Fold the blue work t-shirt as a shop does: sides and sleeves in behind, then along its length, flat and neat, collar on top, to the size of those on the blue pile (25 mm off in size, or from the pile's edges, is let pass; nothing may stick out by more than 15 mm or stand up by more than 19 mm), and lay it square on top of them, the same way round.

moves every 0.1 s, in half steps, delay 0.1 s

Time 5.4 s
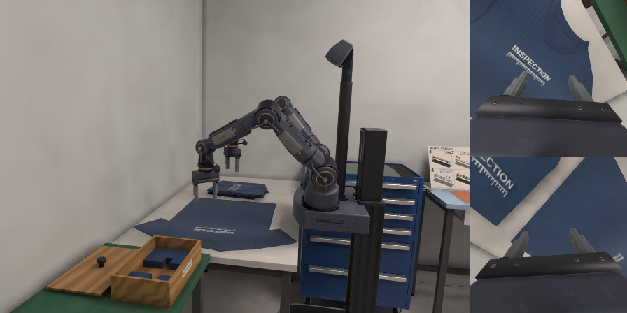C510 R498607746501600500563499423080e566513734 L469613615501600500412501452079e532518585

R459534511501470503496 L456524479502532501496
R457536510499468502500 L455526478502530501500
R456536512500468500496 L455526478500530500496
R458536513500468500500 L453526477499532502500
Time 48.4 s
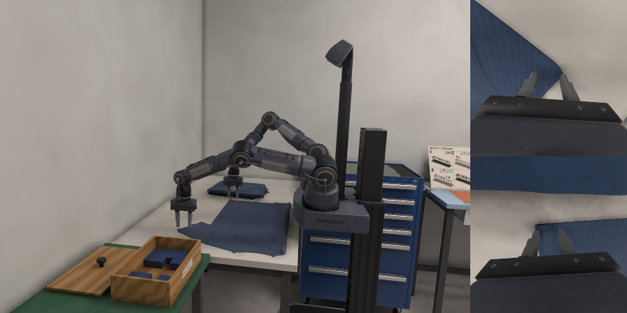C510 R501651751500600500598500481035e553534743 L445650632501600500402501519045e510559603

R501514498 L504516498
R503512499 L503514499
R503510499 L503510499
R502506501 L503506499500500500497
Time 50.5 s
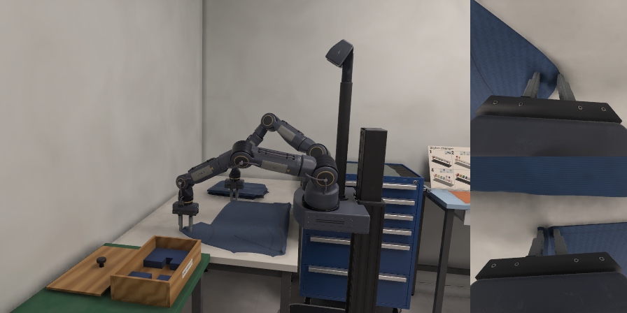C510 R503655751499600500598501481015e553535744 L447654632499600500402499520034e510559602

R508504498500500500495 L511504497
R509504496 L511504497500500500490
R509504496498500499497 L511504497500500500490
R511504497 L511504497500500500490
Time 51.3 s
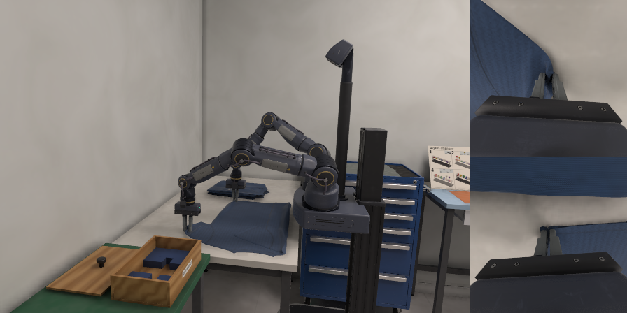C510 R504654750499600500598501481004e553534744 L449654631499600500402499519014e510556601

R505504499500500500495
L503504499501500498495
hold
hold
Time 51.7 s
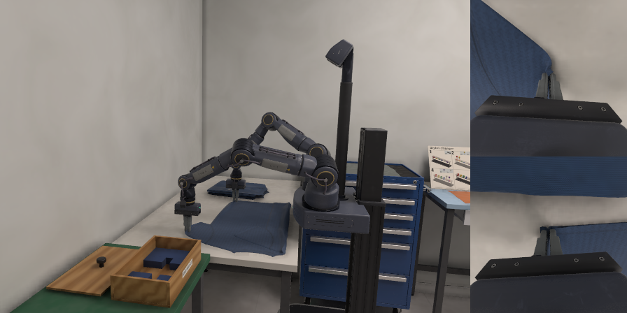C510 R504654750499600500598501481005e553534744 L449654631500600500402500519003e510556600

hold
hold
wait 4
R504502498 L504496500
R504498498 L505490499
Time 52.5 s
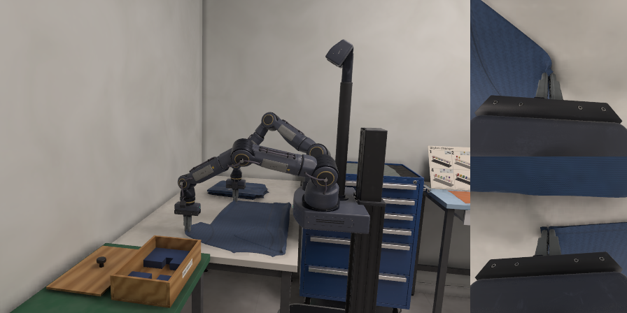C510 R504654750499600500598501481002e553534744 L449654631500600500402500520003e510557600

R505496499 L505480499
R504492500 L505472499
R503488499 L507462500
R501486498 L510458499
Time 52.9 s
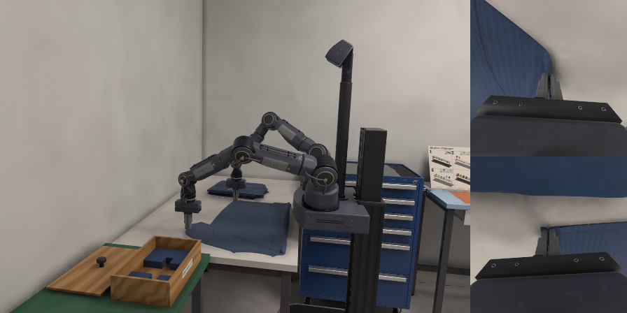C510 R505654750500600500598500481002e554534744 L450650631500600500402500520003e511554600

R502486497 L514456496499500502500
R503486499 L516456496
R503486499501500503500 L519456495501500503500
R503488499501500505500 L524454495501500505500
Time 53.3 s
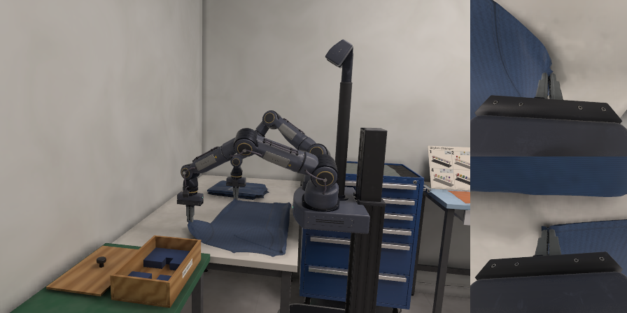C510 R505651750499600500598501481002e555532744 L452641630499600500402499520003e513546598

R504490498501500505500 L526456494501500505500
R505490499500500504500 L531458495501500505500
R503490499501500505500 L532460493501500505500
R503492499501500505500 L535462492501500505500
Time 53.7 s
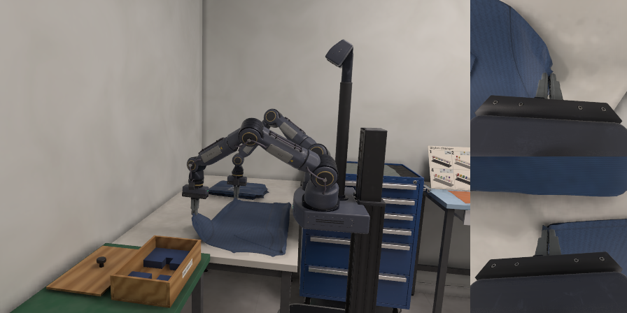C510 R505649750496600500598504481002e557529744 L458633629495600501402495520003e518535594

R505492499501500505500 L536466491501500505500
R505492499501500505500 L536468491500500507500
R505492499500500507500 L537470492500500507500
R505492499500500507500 L539470493502498508500
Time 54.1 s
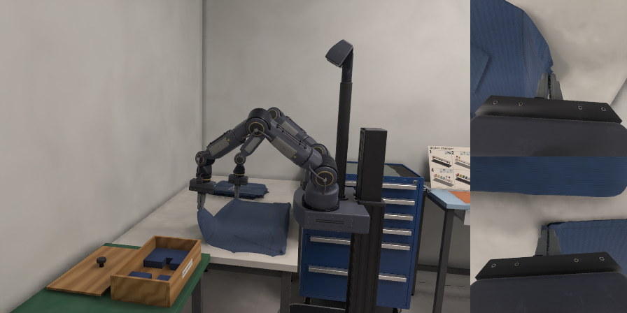C510 R506648750492600502598508481002e558527743 L465626628490600502402490520003e524525591

R505492499500500507500 L540472491502498508500
R506492497503500506500 L542474492502500508500
R505492499503500506500 L542478492500500507500
R505494499501500505500 L539480493501500505500
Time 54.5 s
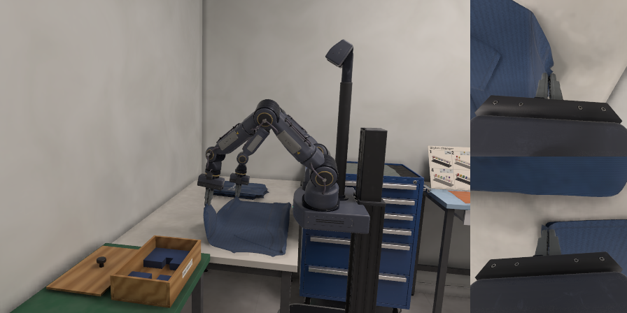C510 R507646750487599503597513481002e560525743 L473621627485599503403484519003e532517588

R505496499500500504500 L535484492501500505500
R505496499500500504500 L530488492501500505500
R504496498501500505500 L525492493
R503496499 L519492495501500503500
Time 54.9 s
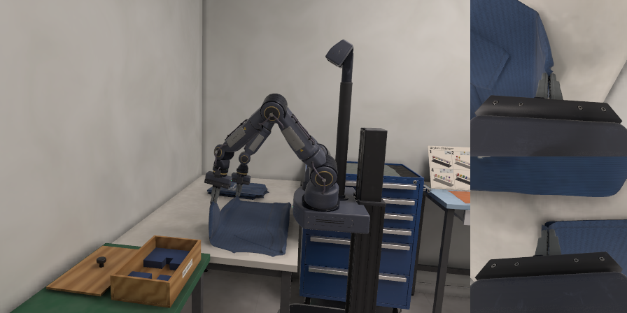C510 R508646750484599503597516481002e562523743 L479618625481598504404480519003e538511586

hold
hold
L503500499
hold
hold
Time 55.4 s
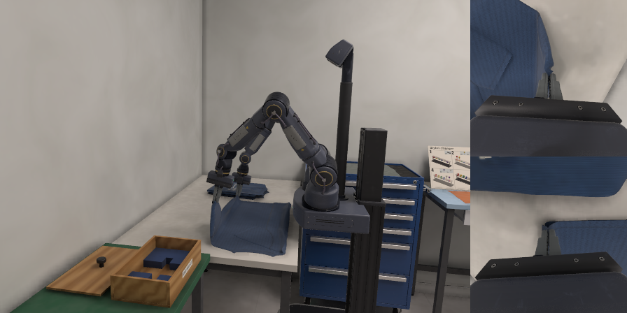C510 R508645749483599503597517481002e562523743 L481617625480598504404480519003e540510585

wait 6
B497500500
B487500500
B471500500
B457500500
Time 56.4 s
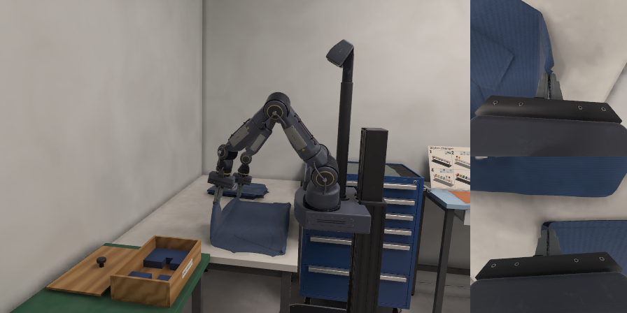C510 R510646749484599503597517481002e564523742 L484618624481598504404480519003e542509585

L508494498501500503500 B451500500
B453500500
B464500501
B482500501
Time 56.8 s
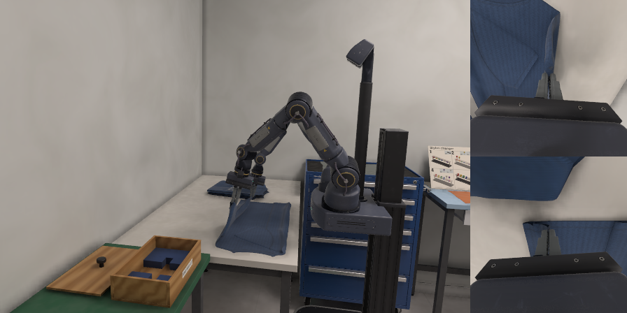C510 R530645745483598503597518481002e582523739 L504617620479598504404479519003e561509581

hold
hold
hold
hold
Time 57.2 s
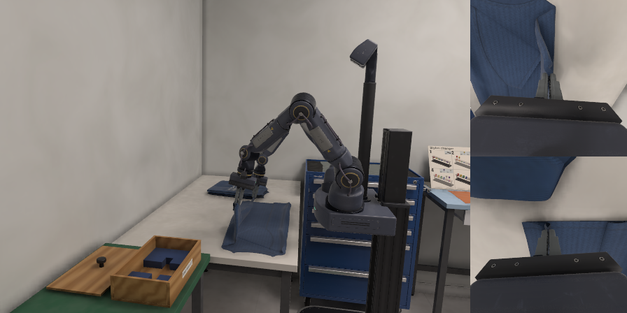C510 R531646745483599503597517481002e586523738 L505618620480598504404480519003e565510581

hold
R503498499
hold
hold
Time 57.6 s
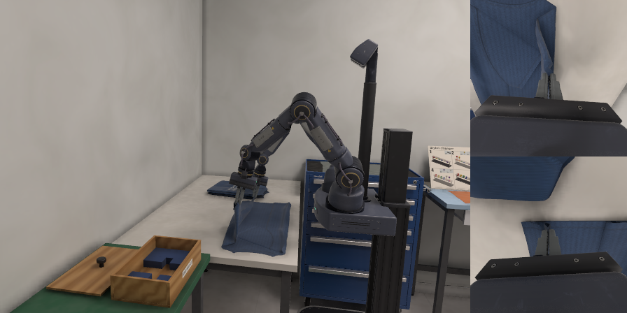C510 R532645745483599503597517481002e586523738 L506617620480598504404479519003e565509580

hold
hold
R503498499 L508500498501500503500
R503498499501500503500 L514502496
R505498499501500505500 L519504495501500505500
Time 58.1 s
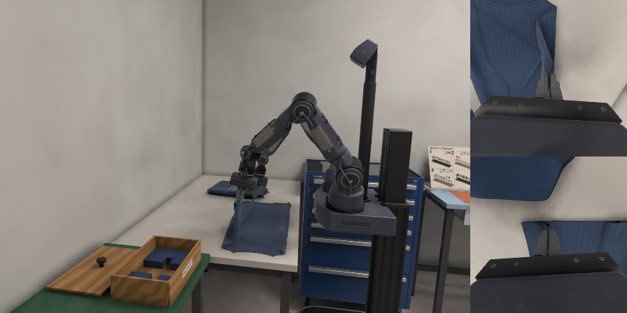C510 R532645745483599503597517481002e586523738 L506618620479598504404479519003e565509580

R505498499500500507500 L524506495502500508500
R507500500500500507500 L529508494501500510500
R507500500502500508500 L534510494501500510500
R507500500503500511500 L537514492502500513500
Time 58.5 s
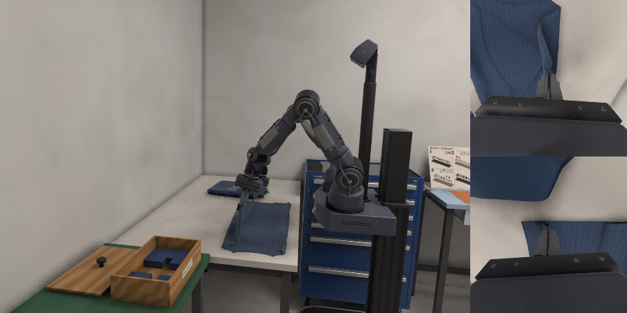C510 R533646745479598504596522481002e587522738 L511619619474596505405473519003e568507581

R506500497503500511500 L537518492502500513500
R507500500503500511500 L539522493502500513500
R505500499501500510500 L536520493502500513500
R505500499500500507500 L526516494503500511500
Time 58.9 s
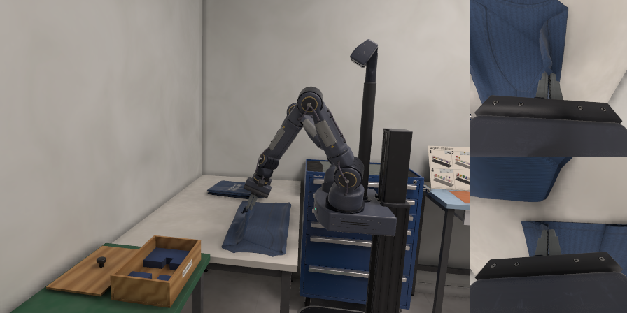C510 R534646744472596506594529482002e588520736 L519623617466594506408465518003e572503585

R504500500501500505500 L518512497
R503500499501500505500 L519520499e505498575
R504500498 L522524499502500501500e515504626
R505500499501500503500 L518512497500500504500e533512667
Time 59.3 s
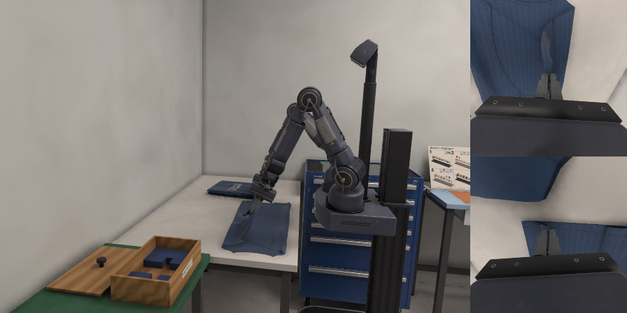C510 R535646744468594506593533482002e587520736 L523628617463592508409462518003e574502598

R504500500501500505500 L517508494499500509500e535530666
R505502499502500508500 L523518492500498512500e523550648
R506504497501500510500 L525530489502498513500e509566628
R504504498501500510500 L524532491502500513500e498572603
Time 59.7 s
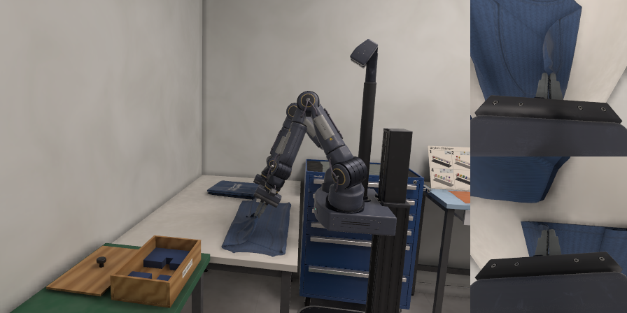C510 R535647744464593507591537482002e587520735 L527631616457590508412457517003e580507630

R505506499502500508500 L526534492503502511500e490574585
R504504498502500508500 L526536492503500511500
R505506496502500508500 L525538493503500511500
R506506497502500508500 L522538494502500508500
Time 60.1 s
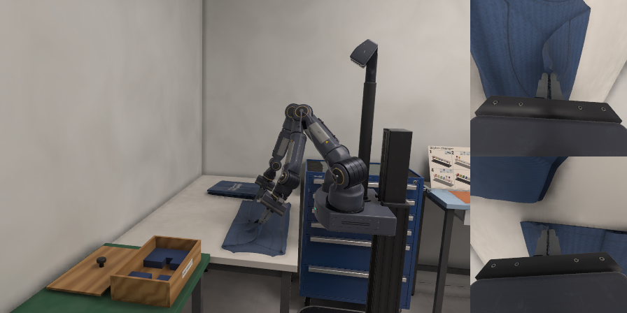C510 R536648744458591508589542482002e585520733 L532639615450586509415450516003e579522649

R506506497502500508500 L520536493502500508500
R505504499502500508500 L517534494502500508500
R504506498502500508500 L516530496
R504504498 L514524496501500505500
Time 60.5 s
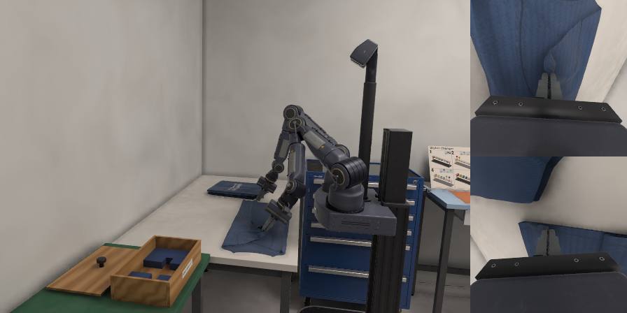C510 R537650744453588509586548483002e582522731 L536646614446583510418445516003e576537658

R504502498500500504500 L511518497
R503502499 L506516497501500503500
R503502499501500503500 L504508498
hold
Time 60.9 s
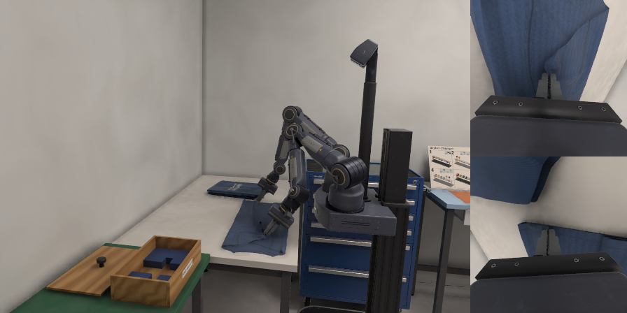C510 R537651744451587509585550483002e581523732 L537650614444582511419443516003e574545661

hold
hold
R501498498
hold
L501500498
R500498496
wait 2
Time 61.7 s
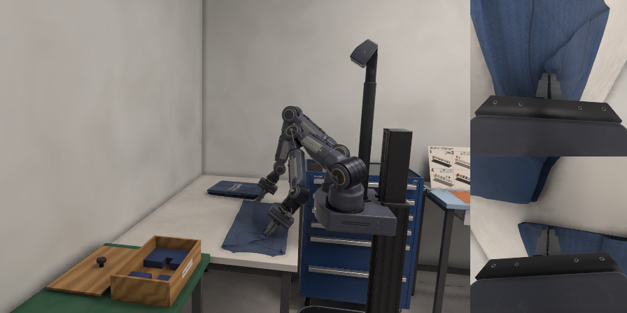C510 R537651744451587509585550483002e580523731 L537650614444582511419443516003e574545661

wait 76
L501500498
R504498498 L499500497
R505498499 L497500498499500497500
R508498498 L493500500499500495500
R511498497 L490500501500500493500
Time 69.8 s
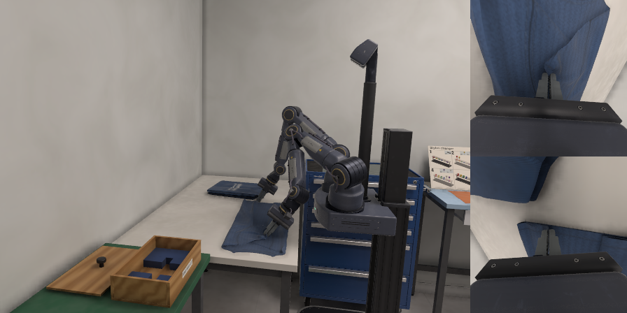C510 R538651744451587509585550483002e580523731 L537650614445583511419444516003e573545660

R512498495 L491500499500500493500
R511498497 L491500499500500493500
R509498496 L493500500499500495500e500486493
R508500498 L496498500498500496500e501490494
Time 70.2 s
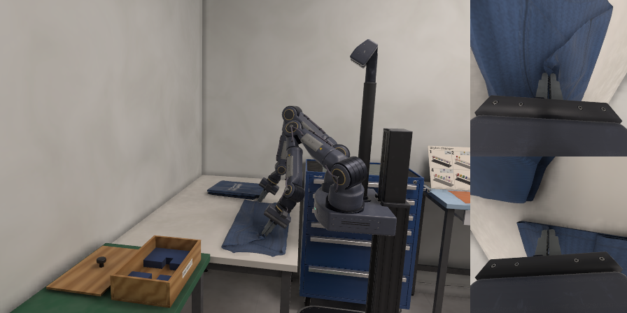C510 R540651743451587509585550483002e581523731 L535650614449585510416448516003e572540657

L498498499e501494498
Le499498497
R501498498
hold
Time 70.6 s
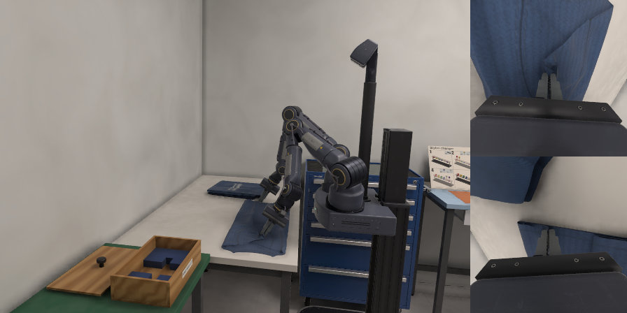C510 R541651743451587509585550483002e580523731 L534650614451587509415450517003e572539657

hold
R504496498499500497510 L501498498502500497510
R504496498499500495500 L504498498501500494500
R504496498500500493500 L505496496500500493500
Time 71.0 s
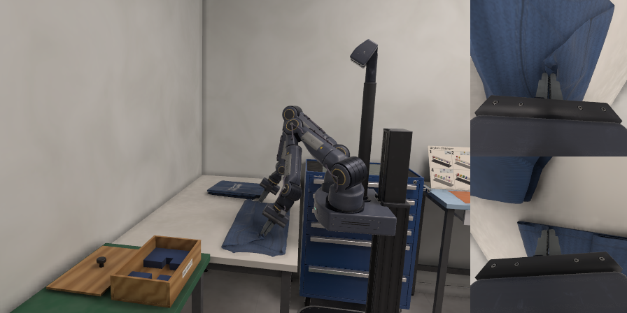C510 R541651743452587509586549483002e581523731 L534650614452587510414451517003e572538656

R505498499500500493516 L506496497497500494516
R505496499500500493500 L504496498497500494500
R505496499499500495506 L505498499500500493507
R504496498499500495500 L505496499500500493500
